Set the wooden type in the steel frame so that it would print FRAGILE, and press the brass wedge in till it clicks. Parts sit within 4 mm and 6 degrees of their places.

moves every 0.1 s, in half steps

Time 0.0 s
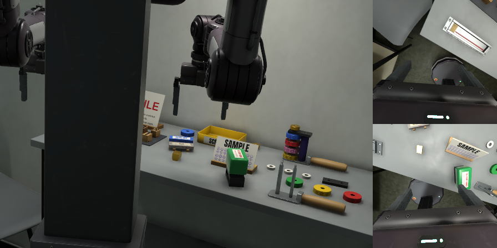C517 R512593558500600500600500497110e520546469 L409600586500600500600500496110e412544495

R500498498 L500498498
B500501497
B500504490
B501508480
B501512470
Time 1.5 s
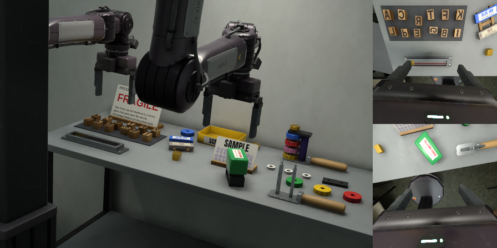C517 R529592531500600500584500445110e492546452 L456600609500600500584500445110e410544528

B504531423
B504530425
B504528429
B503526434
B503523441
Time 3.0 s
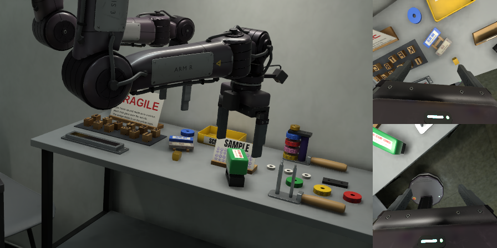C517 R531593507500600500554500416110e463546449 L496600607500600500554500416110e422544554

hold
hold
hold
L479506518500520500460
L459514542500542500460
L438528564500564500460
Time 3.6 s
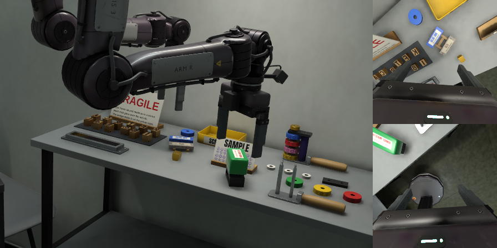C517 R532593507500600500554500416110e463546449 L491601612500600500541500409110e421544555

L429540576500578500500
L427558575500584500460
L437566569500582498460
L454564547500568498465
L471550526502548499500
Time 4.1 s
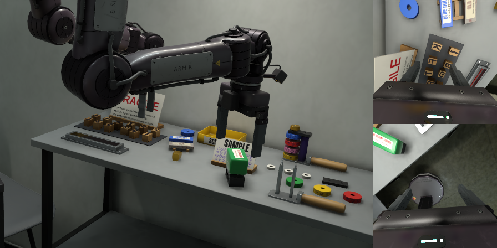C517 R531592507500600500554500416110e463546450 L474617630500600499469499405070e417542566

L486528509502524500500
L496506501500508500500
hold
hold
hold
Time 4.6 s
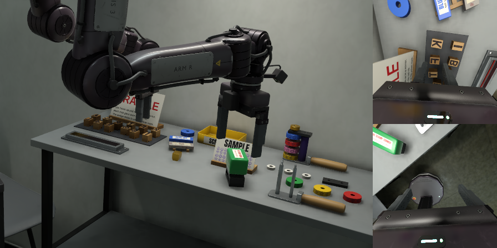C517 R531593507500600500554500416110e463546449 L473621632500600500458500409035e416541569

hold
hold
L499498496
L499496494
hold
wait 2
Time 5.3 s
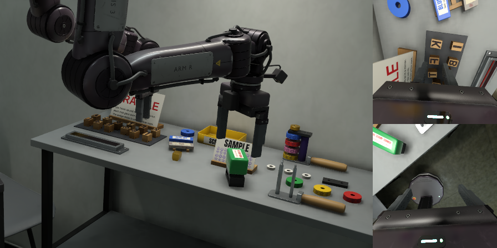C517 R531593507500600500554500416110e463546449 L473621632500600500458500409035e416542568

L500520500502500500500
L500540500
L498538500
L500522500
hold
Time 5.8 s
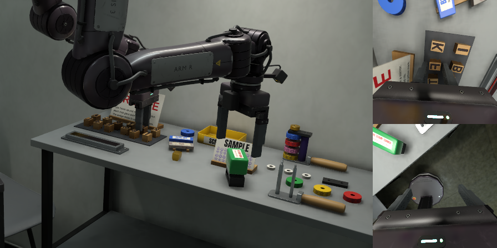C517 R531593507500600500554500416110e463546449 L473629632500600500458500409035e416540571

L499500498
hold
hold
L499498498500500500465
hold
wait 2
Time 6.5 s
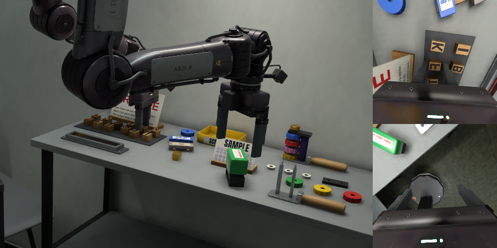C517 R531593507500600500554500416110e463546449 L473629632500600500458500409035e416540571

hold
hold
L499492496
L501466496
L499442494
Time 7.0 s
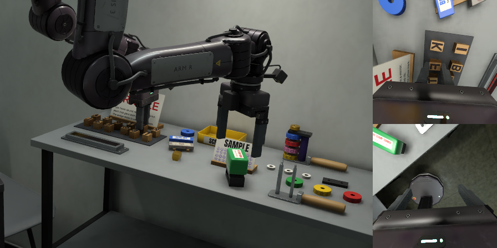C517 R531593507500600500554500416110e463546449 L473626632500600500458500409025e416541570

L487452474
L477476449
L467490429500502500500
L462492417
L459496412500502500500
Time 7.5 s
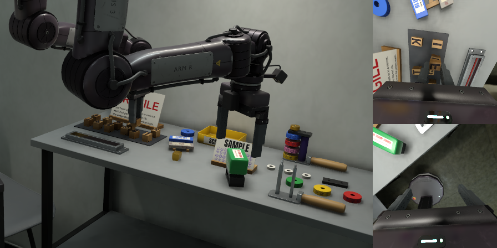C517 R531593507500600500554500416110e463546449 L467619618500600501458501409025e407545555

L461500413
L461504413500502502500
L462506417
L469508431498502500500
L477510449
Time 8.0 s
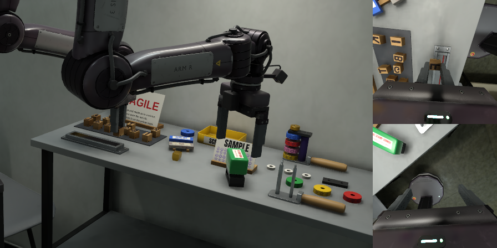C517 R531593507500600500554500416110e463546450 L457620596500600501456501410025e392545540

L487506474500502500500
hold
hold
hold
L499498498
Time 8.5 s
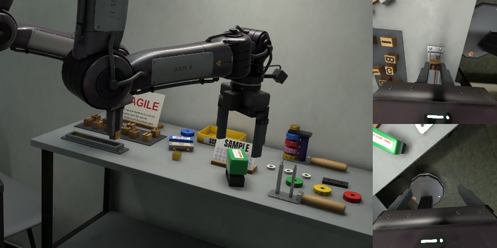C517 R531593507500600500554500416110e463546450 L455621593500600501455500411025e389544539

hold
hold
L498500500
hold
hold
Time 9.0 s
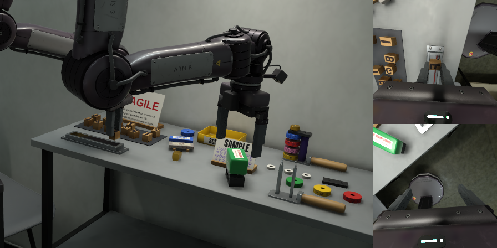C517 R531593507500600500554500416110e463546450 L455621593500600501455500411025e389544539

hold
L498508500
L498520501
L498522500498498500500
L500520500
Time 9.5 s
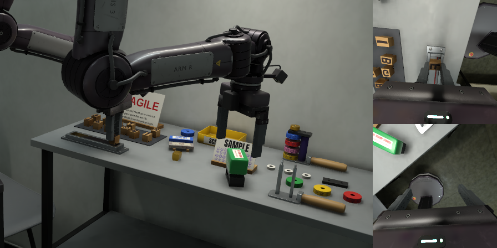C517 R531593507500600500554500416110e463546450 L455625593500600500456500410025e389544540

L500518498500500500500
L501514496
L503508495
L503504497
hold
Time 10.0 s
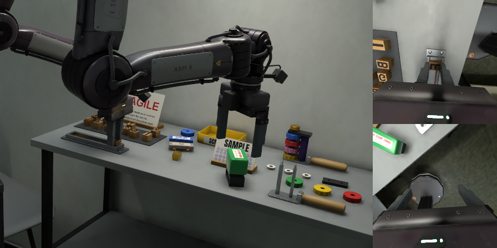C517 R531593507500600500554500416110e463546450 L456628593500600500456500410025e389544543

L500500498
hold
hold
L500500498500500500510
L500500498500500500506
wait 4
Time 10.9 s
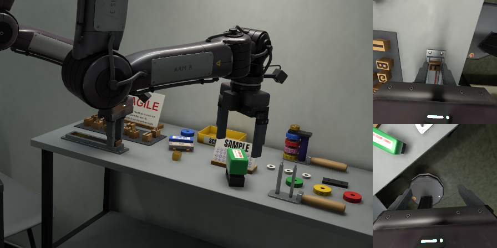C517 R531593507500600500554500416110e463546450 L456628593500600500456500410031e389544543

L499486498
L499466498
L497462512500486500500
L495474538500462500500
L495486567500438500500
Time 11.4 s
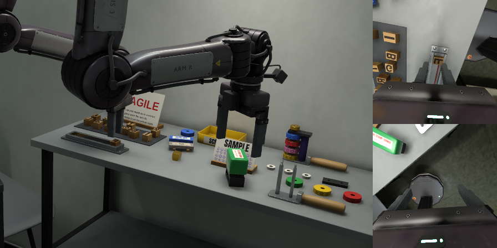C517 R531592507500600500554500416110e463546450 L455622597500600500468500405031e392545539

L494492585500418500500
L495494593500410500500
L492496597502408500500
L492500597502408500500
L492502597502406500500
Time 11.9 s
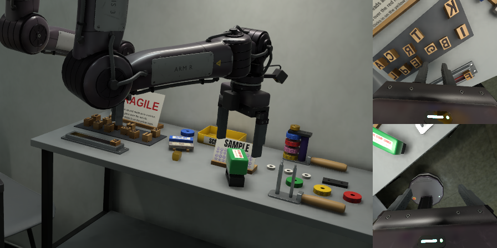C517 R531593507500600500554500416110e463546450 L454621622500600500549500413031e407546548

L493504583502418500500
L493506564502438500500
L495506540502460500500
hold
L498498500500498500500
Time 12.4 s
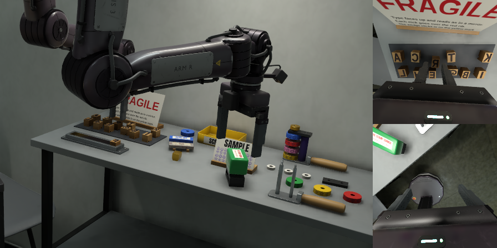C517 R531593507500600500554500416110e463546449 L453623638500600500585500448031e414544559

L499496496
hold
L501504496
L503514497502500500500
L503520497
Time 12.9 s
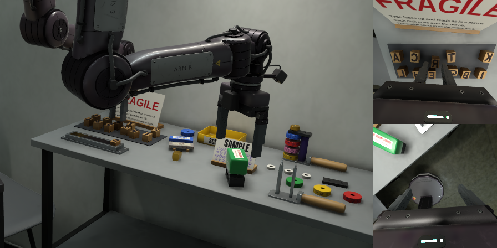C517 R531593507500600500554500416110e463546450 L453624637500600500585500448031e414544559

L501522496
L500516498
L500506498
hold
hold
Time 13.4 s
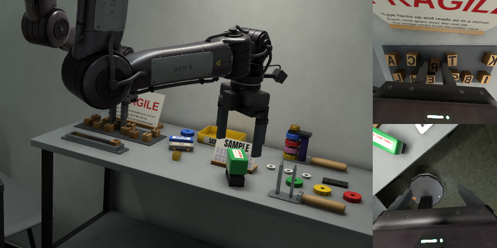C517 R531593507500600500554500416110e463546449 L453628637500600500585500448031e415544560

L499498498500500498469
hold
hold
hold
hold
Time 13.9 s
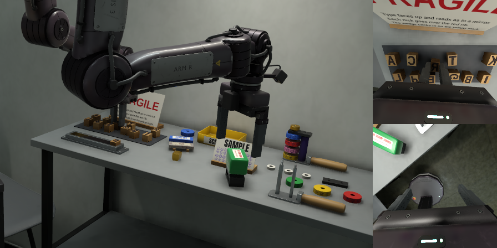C517 R531593507500600500554500416110e463546449 L453628637501600500585500448019e415544560

hold
L500488498
L500472498
L499460496
L499454496
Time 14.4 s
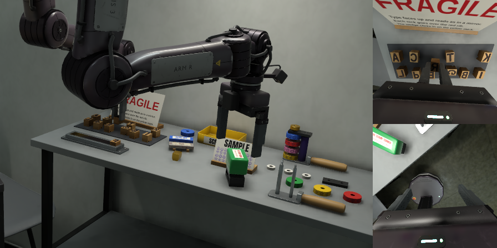C517 R531593507500600500554500416110e463546450 L453622637501600501585500448019e414545558

L495462485
L493478461500498502500
L492492439500496500500
L490496420500496500500
L486498410500494500500
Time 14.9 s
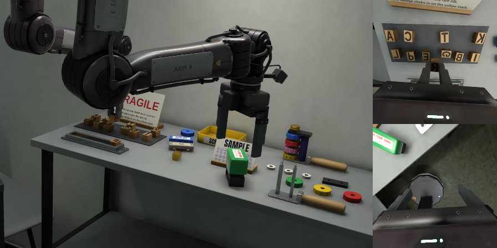C517 R531593507500600500554500416110e463546450 L451618623500600501587500450019e409546546

L487498409500494500500
L486500410500494500500
L488506411500496500500
L488508421500496500500
L492510439498496500500
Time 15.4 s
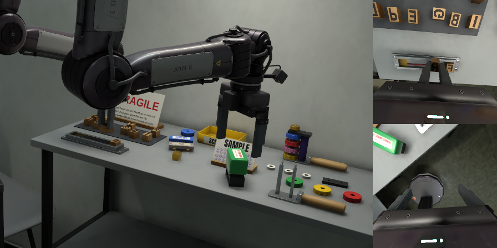C517 R531593507500600500554500416110e463546450 L448619600500600501589500455019e397545528

L495508462
hold
L499500498
hold
hold
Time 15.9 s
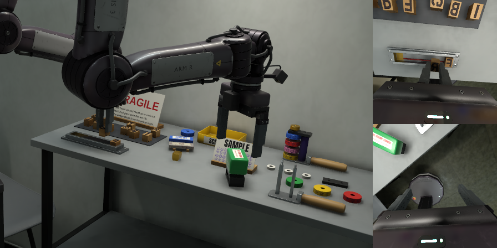C517 R531593507500600500554500416110e463546450 L448620597500600500589500455019e396544525

L496510499
L496522499
L497524497
L499520498
L498518500
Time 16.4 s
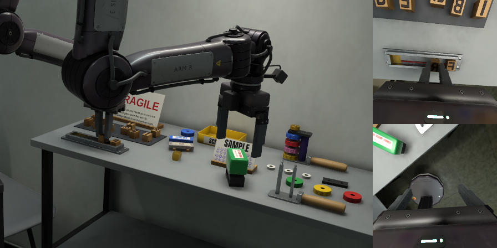C517 R531593507500600500554500416110e463546450 L447626597500600500589500455019e397544526

L498516500
L498510500
L498502500502500500500
L499500498
hold
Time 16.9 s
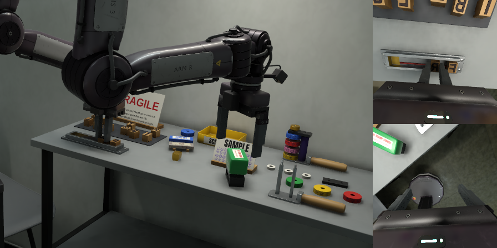C517 R531593507500600500554500416110e463546450 L447628597500600501589500455019e397544527

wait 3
L500500498500500500516
hold
hold
L498500500
hold
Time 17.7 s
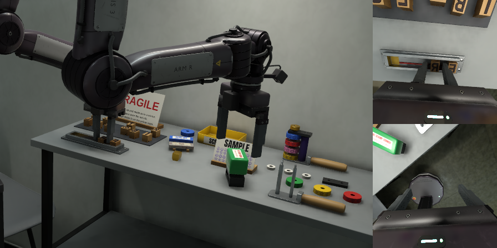C517 R531593507500600500554500416110e463546450 L447628597500600501589501455035e397544527

hold
L499494498
L499476498
L498462501500498500500
L492468527500478500500
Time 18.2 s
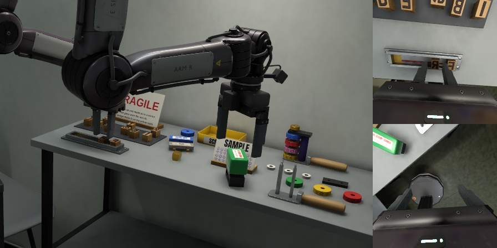C517 R531593507500600500554500416110e463546450 L447623597500600501590500455035e396544526

L485484554500456500500
L480492575500438500500
L475494591500426500500
L473496598500422498500
L473496596500422498500
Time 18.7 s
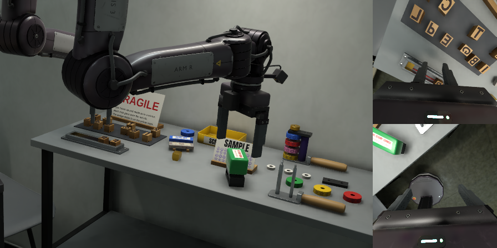C517 R532593507500600500554500416110e463546450 L442621618500600500599500513035e408546537

L474496595500422500500
L473498596500422500500
L473502596502422500500
L474504593502424500500
L478504575500438500500
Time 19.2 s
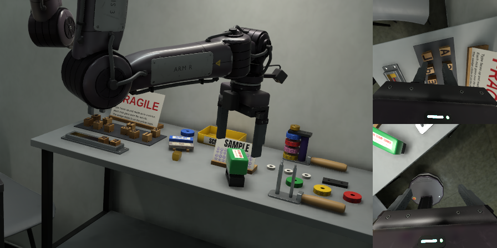C517 R531593507500600500554500416110e463546450 L435622645500600500564500577035e420543560

L486504552500456500500
L492500525502478500500
hold
hold
L499498496
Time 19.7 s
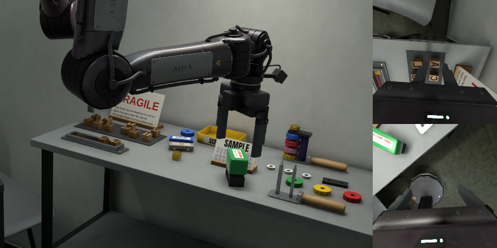C517 R531592507500600500554500416110e463546449 L433622652500600500547500588035e423540568

L500502498
L502512499500500502500
L502520499
L500524498
L500522498
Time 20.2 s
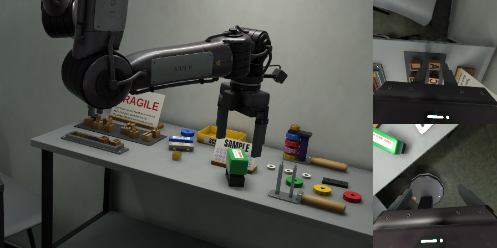C517 R531593507500600500554500416110e463546450 L433627652499600500547500588035e423539570

L499512496
hold
hold
hold
L500498498500500500465
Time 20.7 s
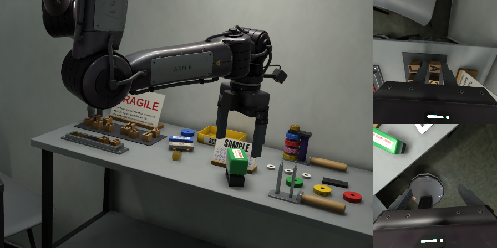C517 R531593507500600500554500416110e463546449 L433629652500600500547500588035e424539571

hold
hold
L499496498
hold
hold
hold
